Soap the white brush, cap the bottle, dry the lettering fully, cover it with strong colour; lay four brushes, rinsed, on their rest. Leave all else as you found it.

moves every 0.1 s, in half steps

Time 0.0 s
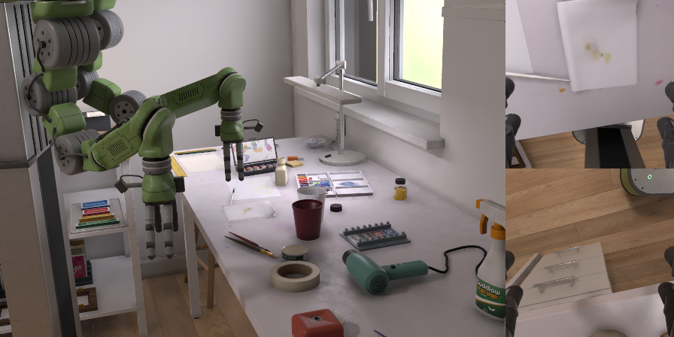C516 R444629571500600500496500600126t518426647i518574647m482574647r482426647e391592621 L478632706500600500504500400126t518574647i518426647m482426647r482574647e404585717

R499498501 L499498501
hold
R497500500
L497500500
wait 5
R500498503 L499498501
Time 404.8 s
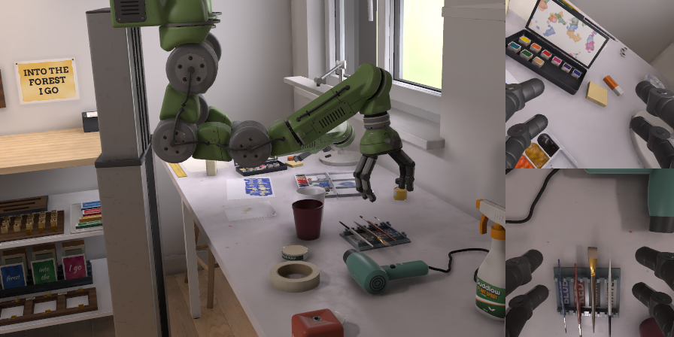C516 R570621610514599492405511470080t518452646i518548647m482548647r482452646e491590613 L533634781460534585570451552080t518548647i518452646m482452646r482548646e482611715

hold
R497500500
hold
R500500500
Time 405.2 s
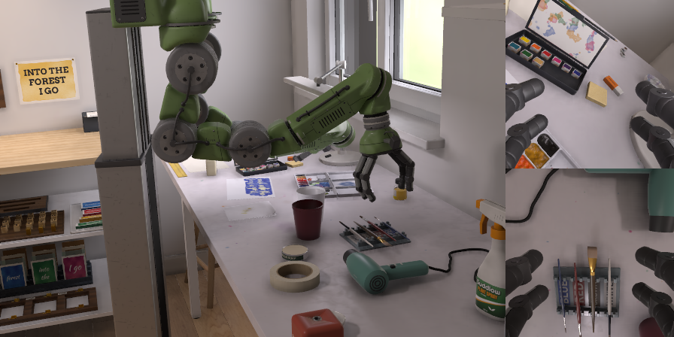C516 R570621610514599492405511470080t518452646i518548647m482548647r482452646e491590613 L533634781460534585570451552080t518548647i518452646m482452646r482548646e482611715

R500500500
hold
hold
hold
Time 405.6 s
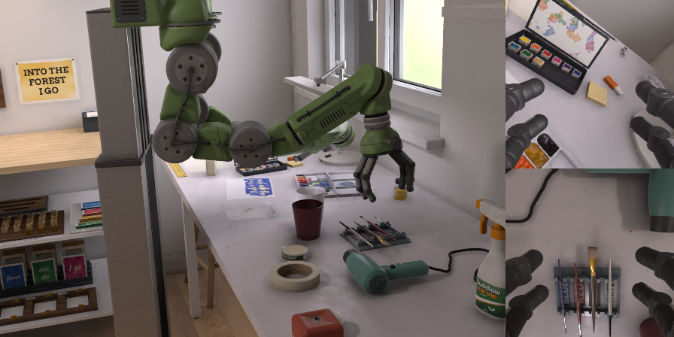C516 R570621610514599492405511470080t518452646i518548647m482548647r482452646e491590613 L533634781460534585570451552080t518548647i518452646m482452646r482548646e482611715

hold
hold
hold
hold
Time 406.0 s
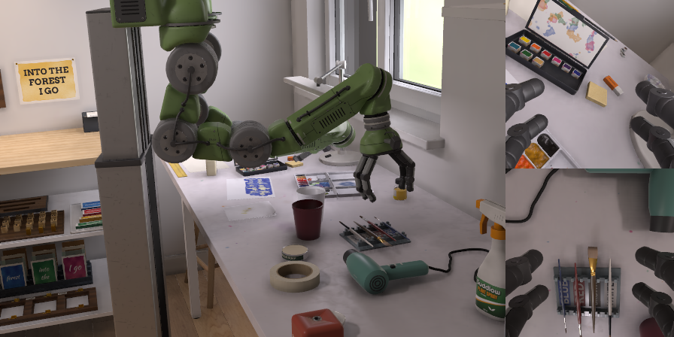C516 R570621610514599492405511470080t518452646i518548647m482548647r482452646e491590613 L533634781460534585570451552080t518548647i518452646m482452646r482548646e482611715

hold
hold
hold
hold
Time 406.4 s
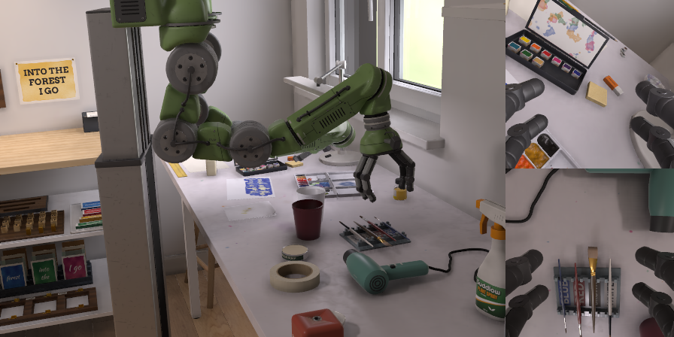C516 R570621610514599492405511470080t518452646i518548647m482548647r482452646e491590613 L533634781460534585570451552080t518548647i518452646m482452646r482548646e482611715

hold
hold
hold
hold
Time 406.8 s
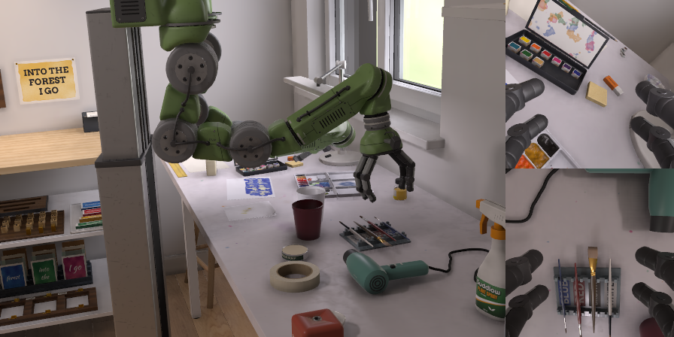C516 R570621610514599492405511470080t518452646i518548647m482548647r482452646e491590613 L533634781460534585570451552080t518548647i518452646m482452646r482548646e482611715

done
